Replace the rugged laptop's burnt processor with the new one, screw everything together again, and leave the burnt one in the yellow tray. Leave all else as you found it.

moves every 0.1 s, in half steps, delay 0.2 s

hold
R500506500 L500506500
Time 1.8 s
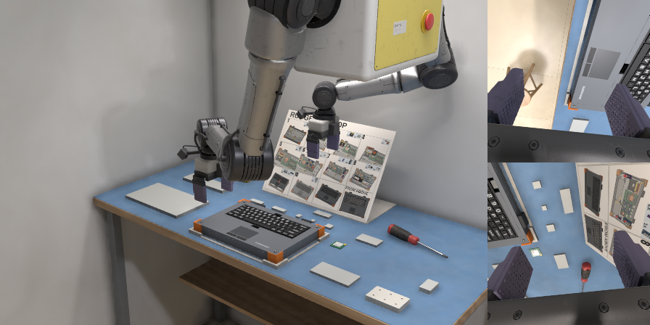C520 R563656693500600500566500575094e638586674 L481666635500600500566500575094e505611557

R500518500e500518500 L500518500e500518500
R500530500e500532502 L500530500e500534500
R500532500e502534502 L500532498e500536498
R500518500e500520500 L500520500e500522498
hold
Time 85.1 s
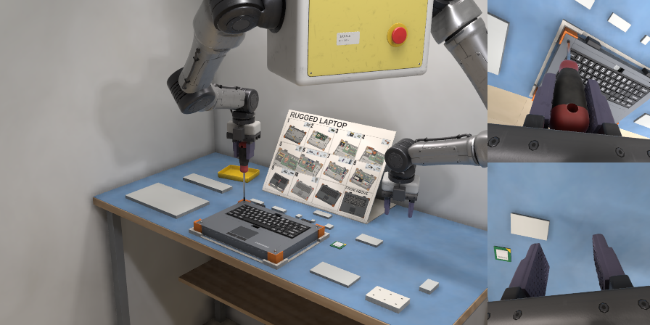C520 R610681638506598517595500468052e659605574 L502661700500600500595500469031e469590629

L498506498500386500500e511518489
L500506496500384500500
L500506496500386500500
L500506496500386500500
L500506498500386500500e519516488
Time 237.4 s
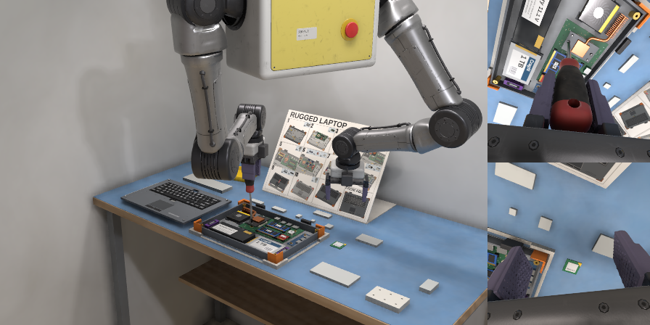C520 R577681664503598517599500483094e631606603 L507665667499600500527500596031e486622589

L500504498500380498500e514498496
L500504498500388498500e510500497
L500504498500430500500
hold
L500506500500494500500
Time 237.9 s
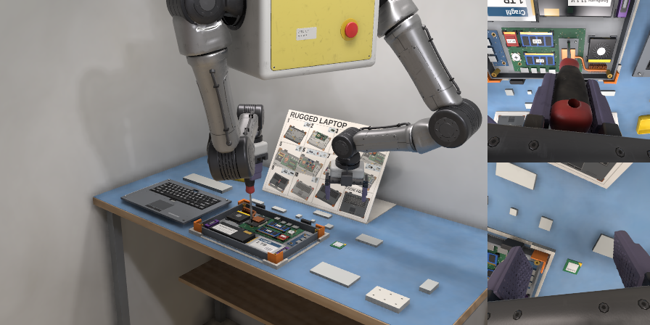C520 R577681664503598518599500483094e631606603 L507665667500600500432500573031e495622586

hold
hold
L500496498500508500500
L500488498500524500500
L500484500500562500500e449506508
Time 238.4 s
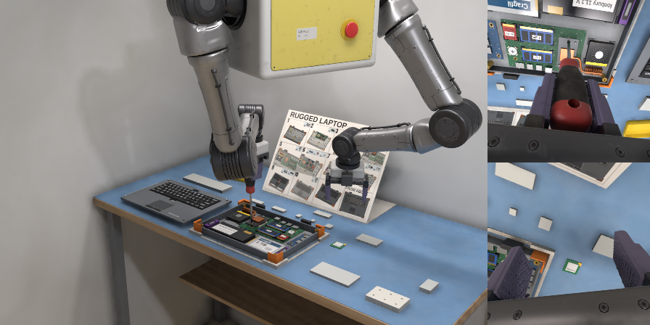C520 R577681664503598518599500483094e631606603 L507665667500600500429500570031e497621586

L498490502500598500500e420506518
L496494502500618500500e410502525
L498496502498622498500
L500494502498622498500
L500496502500622498500e418488538
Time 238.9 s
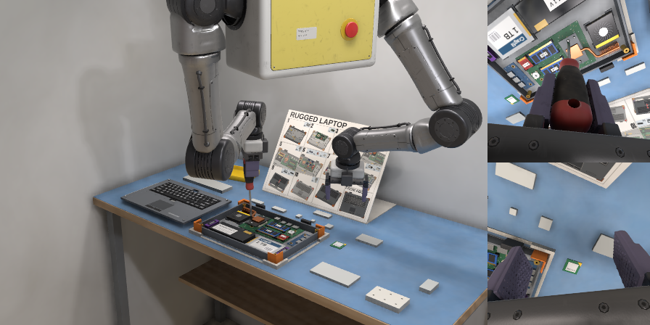C520 R577681664503598517599500483094e631606603 L507663667499600500496500600031e483622589

L500496500500622498500
L500498500498622500500
L502500502498622500500
L502500502500622500500e437468548
L500500500500622498500
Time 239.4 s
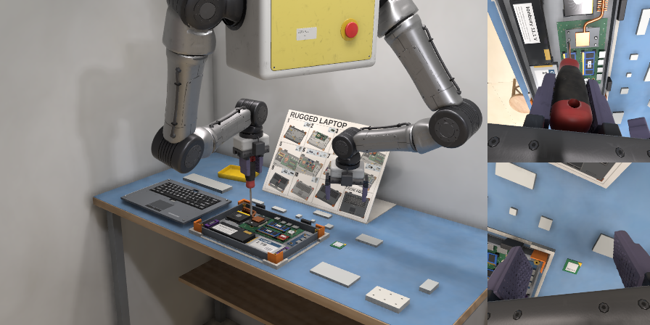C520 R577681664503598518599500483094e631606603 L507662667499600500589500546031e462619599

L500498500498622498500
L502500500498622500500
L500500500500622500500
L500500500500620500500
L500498500500620500500
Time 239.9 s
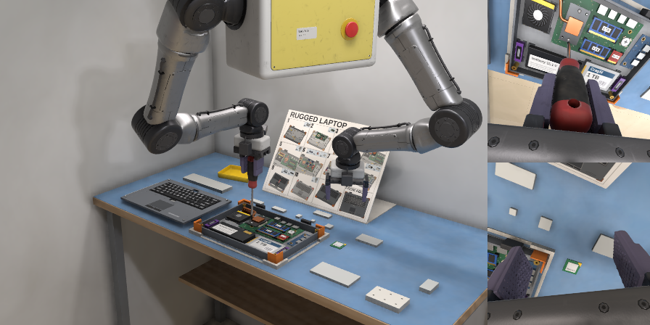C520 R577681664503598518599500483094e631606603 L508662667500600500580500439031e448610611

L502498500498622500500e470454552
L500498498498622500500
L498498500500622500500
L500498500498620498500
L500498500498622500500
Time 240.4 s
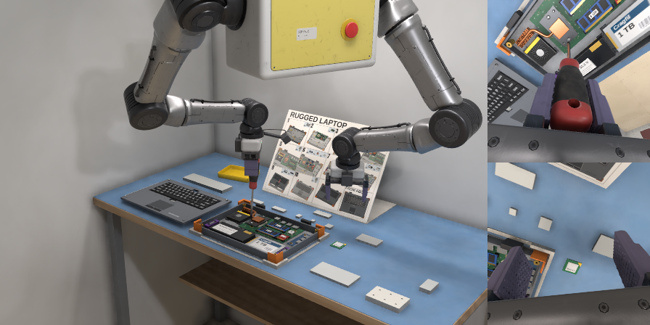C520 R577681664503598518599500483094e631606603 L507662667500600500480500402031e440599624

L500498500500622500500
L498500498500622500500
L498500500498622500500
L500502502498622500500
L500504502500620500500
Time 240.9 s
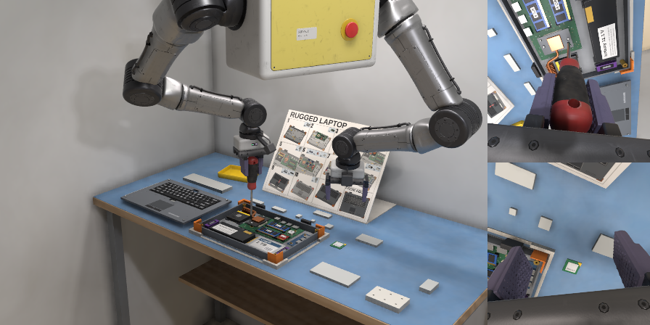C520 R577681664503598517599500483094e631606603 L507662666500600500403500476031e437587636

L498506500500620500500
L498506500498614500500
L498502502498572500500
L500500500500526500500
hold
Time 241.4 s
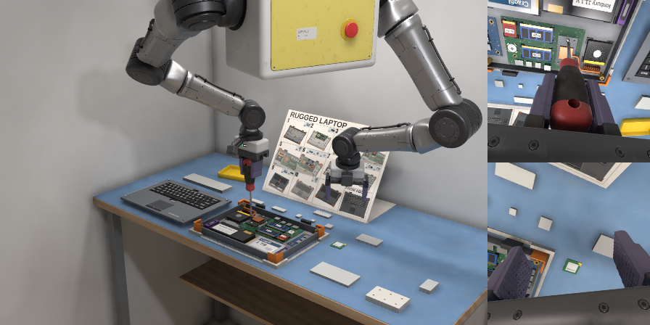C520 R577681664503598518599500483094e631606603 L507664667500600500432500573031e440575646

L500500500500500500500
hold
hold
L502508500
L502514500
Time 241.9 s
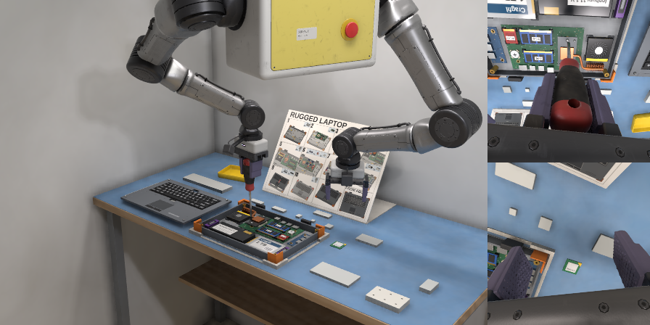C520 R577681664503598518599500483094e631606603 L507664667500600500435500576031e440574647

L500512498500490500500
L498506500500474500500
L500504502502438500500
L502504502502400500500
L500504502502382500500
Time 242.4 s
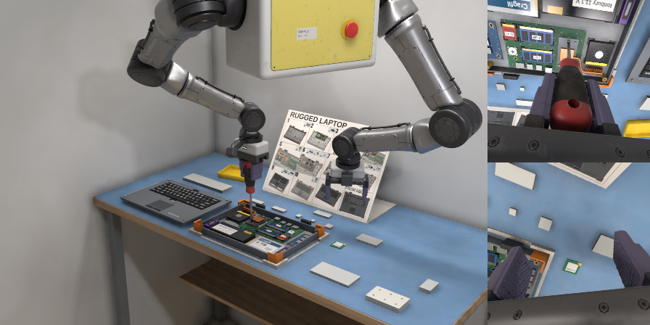C520 R577681664503598518599500483094e631606603 L507665667500600499425501566031e441576646

L500504502502378500500
L500504502502378500500
L498504502502376500500e497544458
L498504502502376500500
L498504502502376500500
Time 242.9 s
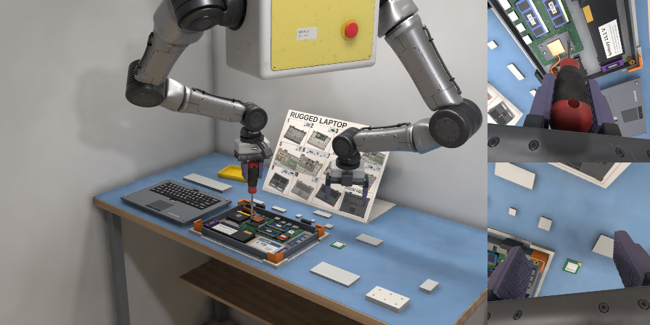C520 R577681664503598517599500483094e631606603 L508665667500600499406499466031e439587636

L500504500502378500500
L498504500502378500500
L498504502502376500500
L498504502500376500500
L498504502500378500500
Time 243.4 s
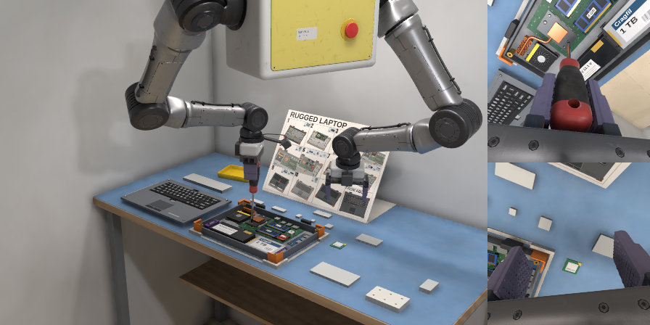C520 R577681664503598517599500483094e631606603 L508665667500600500491500400031e441599625

L498504500502378500500
L498504500502376500500
L498504500500376500500e539534455
L498504500500378500500
L498504500500376500500
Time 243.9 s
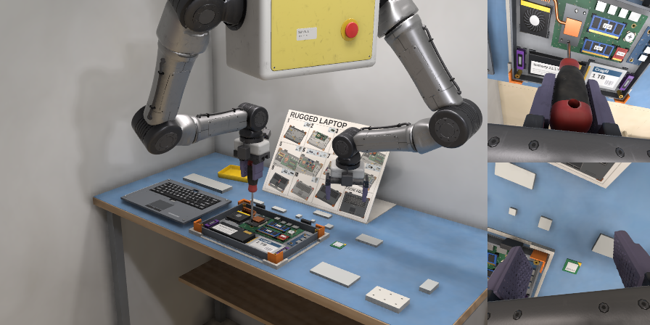C520 R577681664503598517599500483094e631606603 L507665667500600500586500448031e448610611

L498504500502376500500
L500504500500378500500
L498504500500378500500e561526456
L500504498502376500500
L500504498502376500500
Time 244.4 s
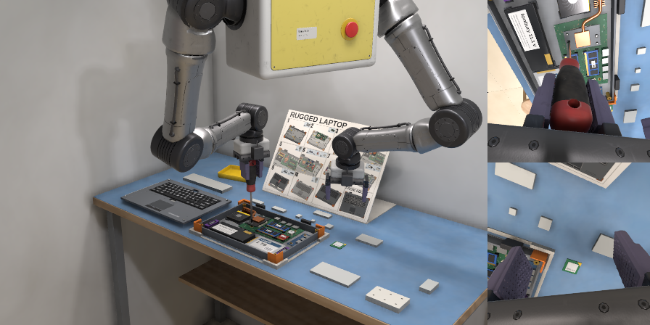C520 R577681664503598517599500483094e631606604 L507665667500600499584501554031e462618600

L500504498502378500500e574512463
L500504498500376500500
L500504498502378498500
L500504498502380500500e583498474
L500504498502386500500e568494482
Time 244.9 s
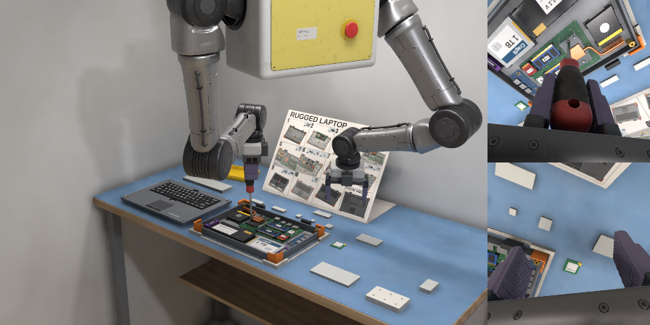C520 R577681664503598517599500483094e631606603 L507665667499600500487500599031e481623590

L500504498500424498500
L500504498500470498500
L500504500
hold
hold
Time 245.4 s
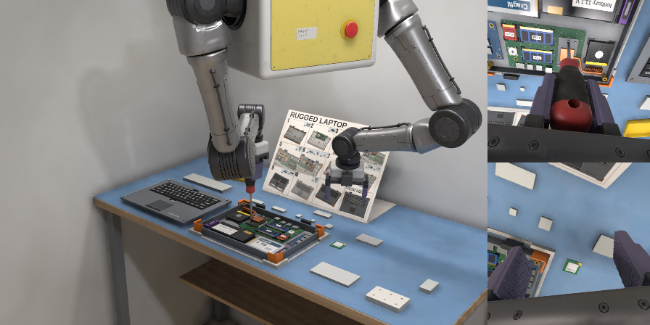C520 R577681664503598518599500483094e631606603 L507665667500600500429500570031e496622586

L500496498500506500500e488502499
L500486498500520500500
L498484500500558498500
L498490504500596498500e430504519
L496494502500616500500e413502527
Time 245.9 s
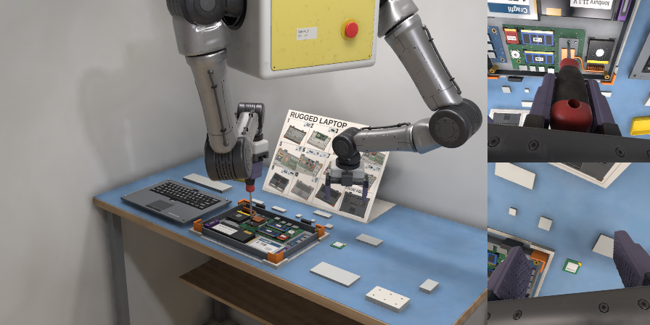C520 R577681664503598517599500483094e631606603 L507664666500600500437500578031e494622586

L498494502500620500500
L500494502500622498500
L502496502498622498500e418486540
L500498502498622500500
L500498502500622500500
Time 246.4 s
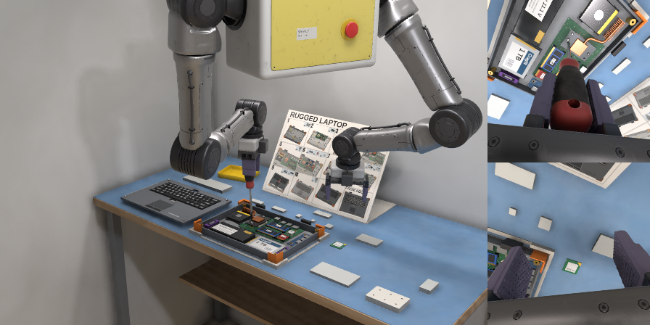C520 R577681664503598517599500483094e631606603 L507662667500600500538500592031e474622593

L502498502500622498500
L502500500500622498500
L500500502498622500500e442464551
L500498500500622500500
L500498502500620500500
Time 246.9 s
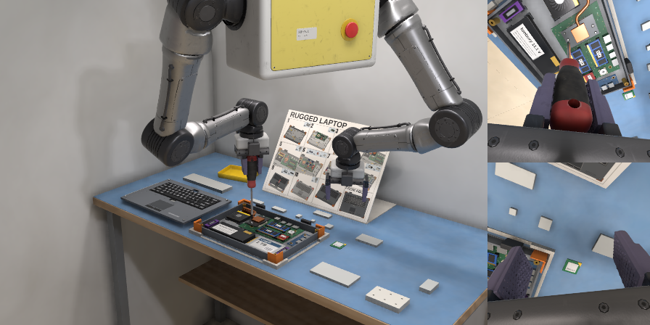C520 R577681664503598518599500483094e631606603 L508662667500600500600500505031e456616604

L502500498498620500500
L502500500498622500500
L502498500500622500500
L500498500500622500500
L500498498498622500500e476452551
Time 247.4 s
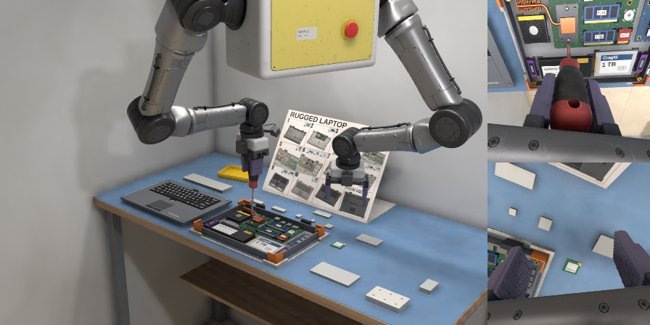C520 R577681664503598518599500483094e631606603 L508662667500600500548500412031e444606617

L500498498498622500500
L500498500500622498500
L500500500500620498500
L498500500498622500500
L498498500498622500500
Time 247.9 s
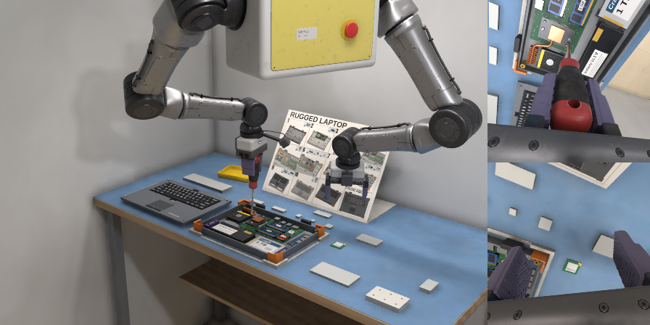C520 R577681664503598518599500483094e631606603 L508662666500600500441500419031e438594630

L498498500500620500500
L498502498500622500500
L498504500500622500500
L498506502498622500500
L498506502498616500500
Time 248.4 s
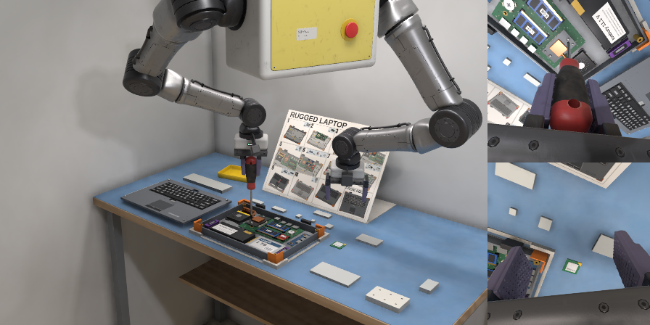C520 R577681664503598518599500483094e631606603 L507662666500600500402500519031e438581641

L500504502500576500500
L500500500
L500500498500504500500
hold
hold
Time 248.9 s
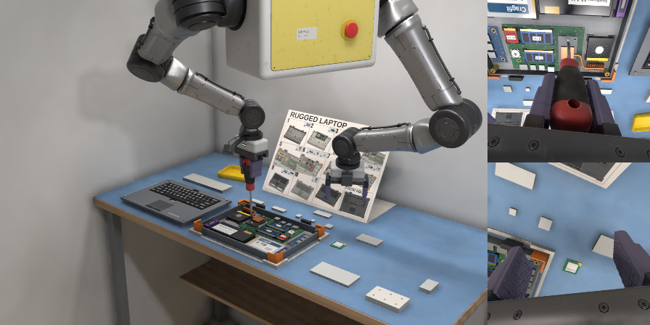C520 R577681664503598517599500483094e631606603 L507663667500600500435500576031e441573648

L500506500
L500514500
L500514500500492500500
L500508500500478500500
L500504502500440500500
L502504502502402500500
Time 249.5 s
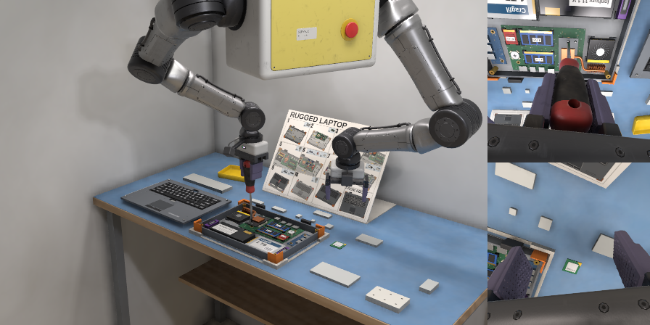C520 R577681664503598517599500483094e631606603 L507665666500600500433500575031e441574647

L502504500502382500500
L500504502502378500500
L500504502502378500500e495544460
L500504502502376500500
L500504502502376500500
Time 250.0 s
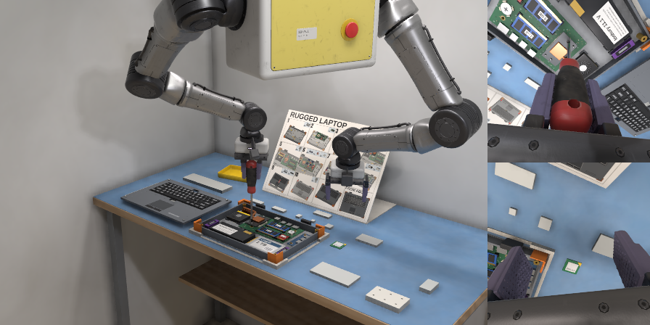C520 R577681664503598517599500483094e631606603 L507665666499600499400499501031e439584640

L498504502502378500500
L498504502502376500500
L498504502502376500500
L498504502502376500500
L498504502502376500500
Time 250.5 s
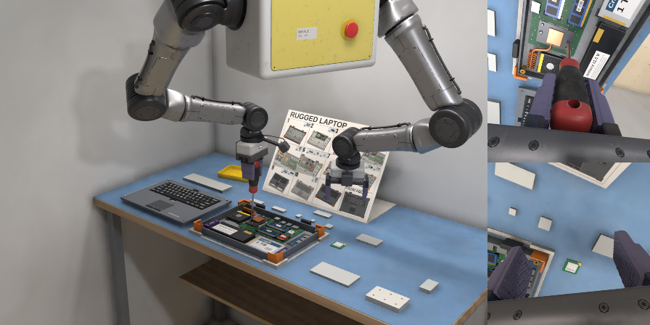C520 R577681664503598517599500483094e631606603 L508665667500600499456499410031e440596628

L498504502502376500500
L498504502502376500500e527538452
L498504502502378500500
L498504502500378500500
L498504500502378500500
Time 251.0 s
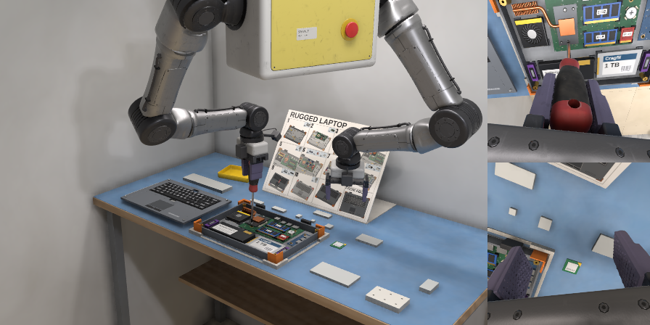C520 R577681664503598517599500483094e631606604 L508665667500600500562500422031e446607615

L498504500502376500500
L498504500502376500500
L498504500500376500500e553530455
L498504500502378500500
L498504498502376500500
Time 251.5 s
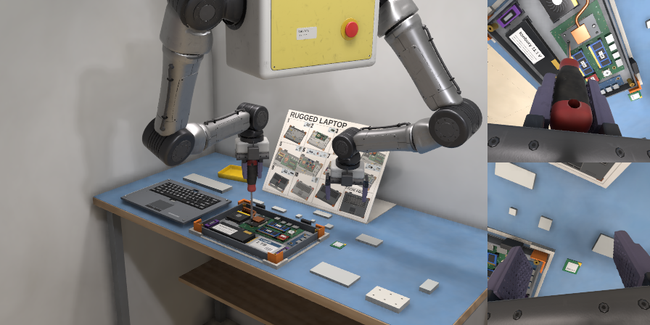C520 R577681664503598517599500483094e631606603 L508665667499600500598501522031e458617603

L498504498502376500500
L498504498502376498500e574512461
L498504498500376498500
L500504500500378500500
L502504498500378500500e583500474
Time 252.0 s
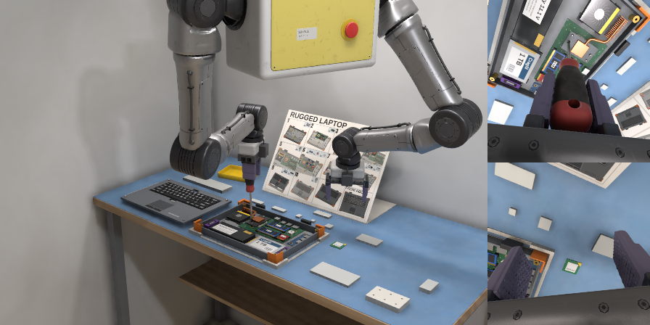C520 R577681664503598517599500483094e631606603 L507665667499600500523500597031e475622592

L500504498502382500500
L500504498502420498500
hold
L500504500500494498500
hold
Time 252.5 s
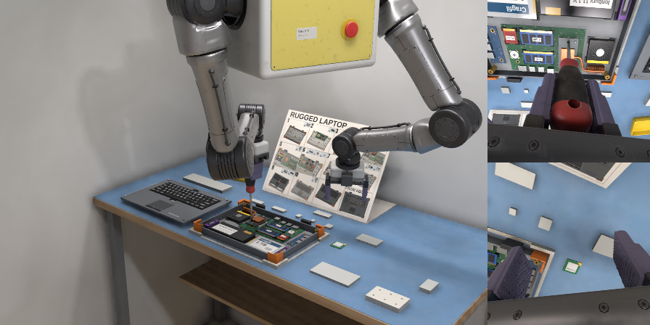C520 R577681664503598517599500483094e631606603 L507665667499600500431499572031e496621586

L500502498
L500496498500506498500
L498486498500518498500
L498484500500556500500e455506511
L498488504500596500500e424506519
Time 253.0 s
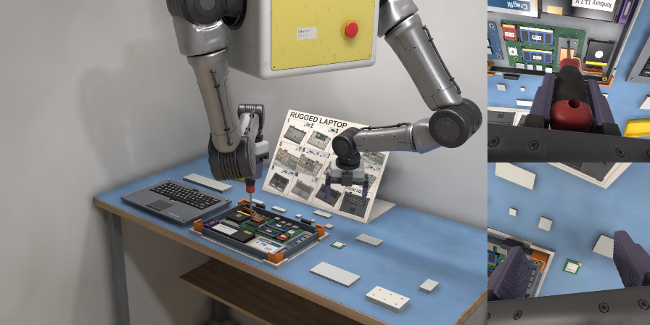C520 R577681664503598518599500483094e631606603 L507665667500600500430500571031e496622586

L498494504500618500500e413502527
L500494502498622498500
L500496502498622498500
L500496502500622500500e418488540
L500496502500622500500
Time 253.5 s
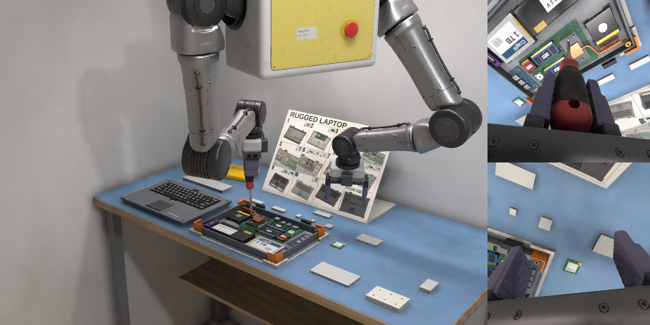C520 R577681664503598517599500483094e631606603 L507662667500600500505500600031e478622591

L500498502500622500500
L502498502498622498500
L502500502498622498500e438468550
L500500502500620500500
L500500500500620500500
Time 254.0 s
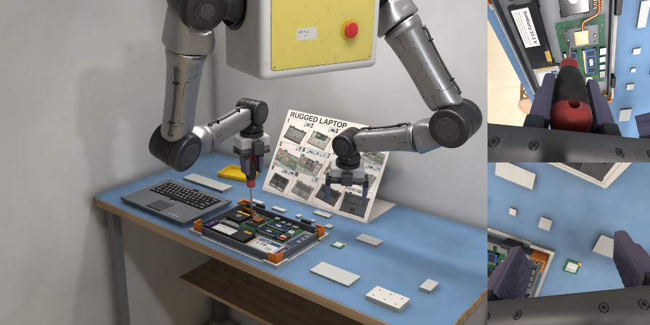C520 R577681664503598518599500483094e631606603 L508662667500600500593500538031e459618601

L502498498498622500500
L500498500498622500500
L500498500500620500500
L500500500500622498500
L502500498498622498500e470452552
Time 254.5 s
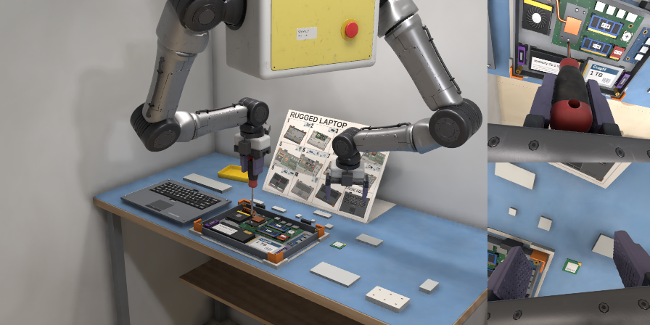C520 R577681664503598518599500483094e631606603 L508662667499600500574500433031e446608614

L500498500498622500500
L500498500500622500500
L500498498500622500500
L500500498500622500500
L498498500498620500500
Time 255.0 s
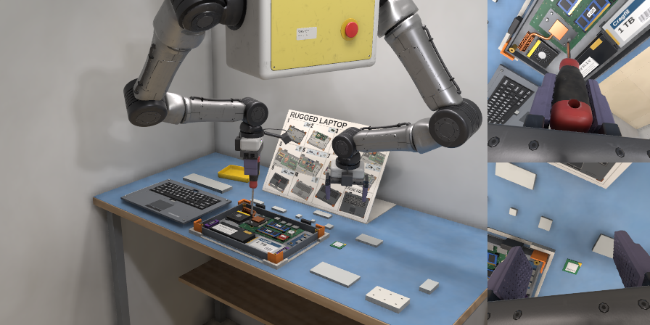C520 R577681664503598518599500483094e631606603 L508662667500600500471500404031e439596627

L498498500498622500500
L498500500500622500500
L498502500500622498500
L498504500498622500500
L498504502498620500500
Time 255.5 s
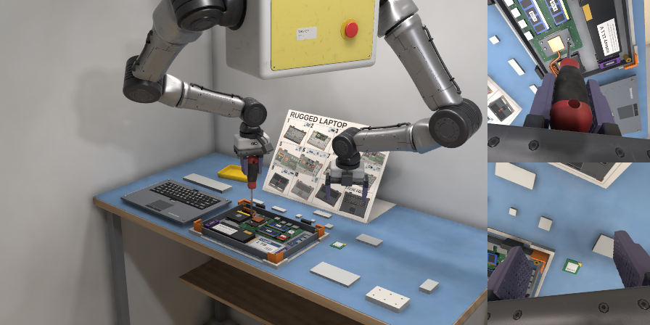C520 R577681664503598518599500483094e631606603 L507662666500600500401500485031e437584639

L500506502500616500500
L498504502500576500500
L498500500500530500500
hold
hold
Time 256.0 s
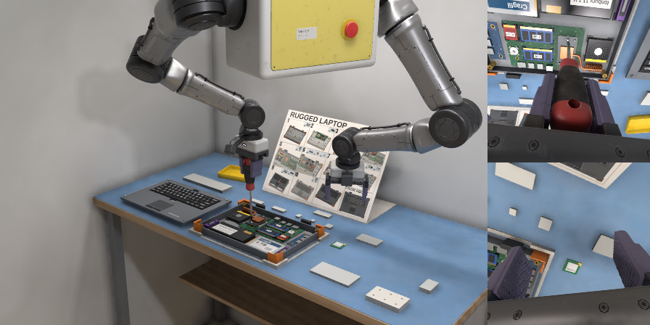C520 R577681664503598518599500483094e631606603 L507663667500600500433500575031e440573648

L500510500
L500516500500498500500
L502514500500490500500
L500506502500474500500
L500504502500438500500
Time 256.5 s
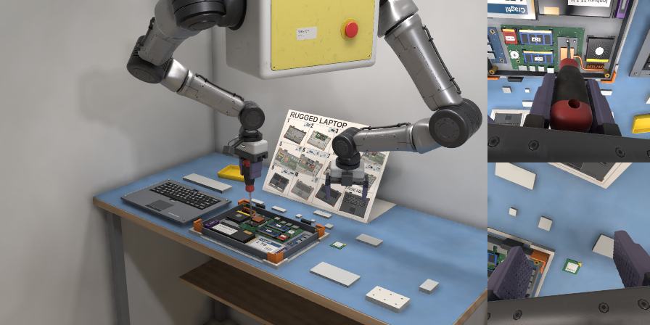C520 R577681664503598517599500483094e631606603 L507665667500600500435500576031e441574647

L502504500502400500500
L502502500502382500500
L500502502502378500500
L500502502502376500500
L500504502502376500500
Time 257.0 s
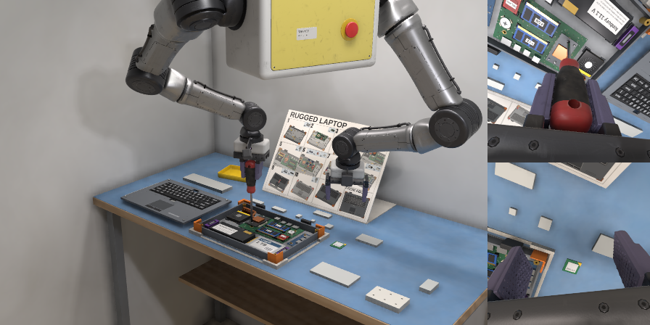C520 R577681664503598517599500483094e631606603 L507665666500600499402500520031e439582641

L500502502502378500500
L498502502502378500500
L498502502502378500500e507542457
L498504502502376500500
L498502502502376500500
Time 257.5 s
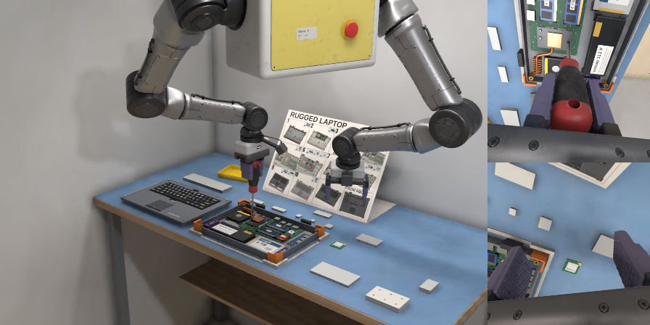C520 R577681664503598517599500483094e631606604 L508665667500600499439499421031e439594630

L498502502502376500500
L498502502502378500500
L498504502500378500500
L498502502500378500500
L498502500500378500500
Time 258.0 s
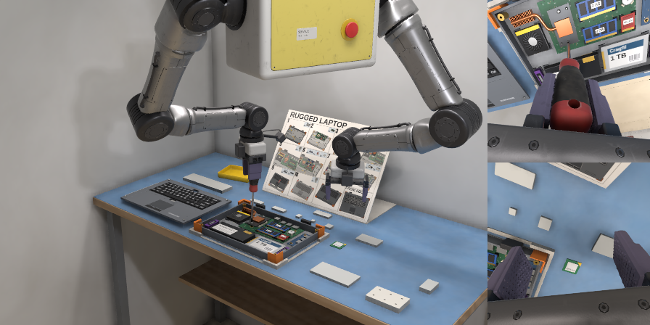C520 R577681664503598517599500483094e631606603 L508665667500600500545500411031e444606617

L498504500502376500500e541534455
L498504500500378500500
L498504500500378500500
L500502500500378500500
L498504498502378500500
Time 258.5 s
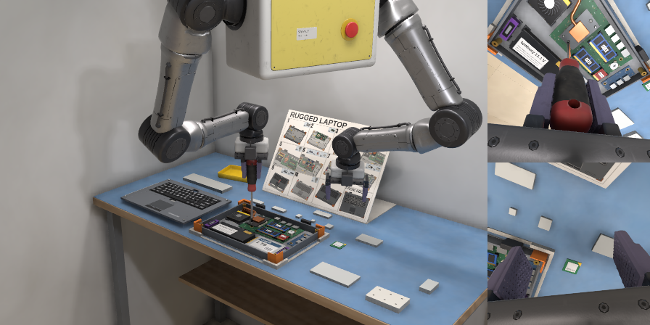C520 R577681664503598517599500483094e631606603 L507665667500600500600500502031e455615605

L498504498502378500500e565522458
L500504498500376500500
L500504500500378500500
L500504498502378500500e579508466
L500504498502378498500
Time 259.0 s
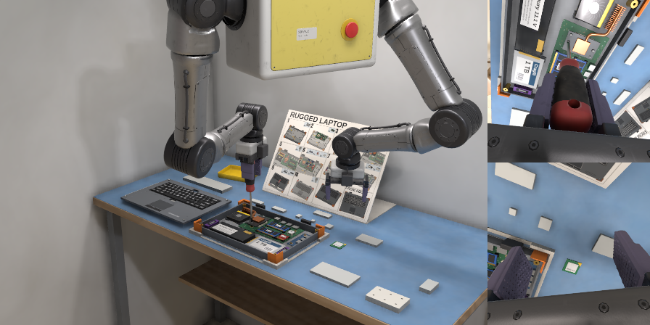C520 R577681664503598517599500483094e631606603 L507665667499600500541500591031e472622594

L500504498502380498500
L500504498500388500500e570494481
L500504500500426500500
L498504500500472498500
hold
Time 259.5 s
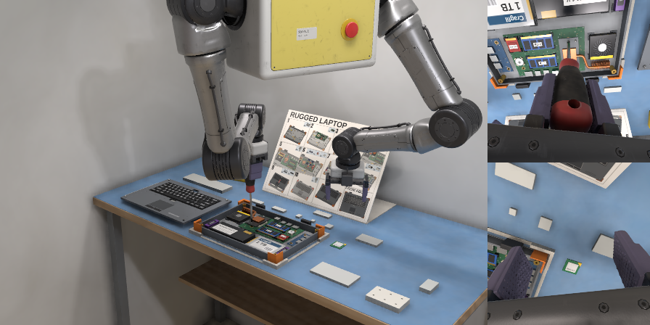C520 R577681664503598517599500483094e631606603 L507665667499600500438499578031e493622586

hold
L500494498500508500500e488502499
L500486498500522500500e476504501
L498484500500562498500e453504512
L498488504500600498500e428504521
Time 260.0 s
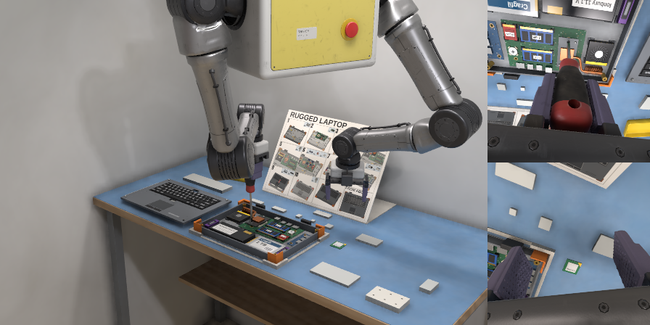C520 R577681664503598518599500483094e631606603 L507665667500600500430500571031e494622586

L498494504500618500500e415500528
L500496504500622500500
L500494502500622498500
L500494502500622498500e420486540
L500496502500622500500
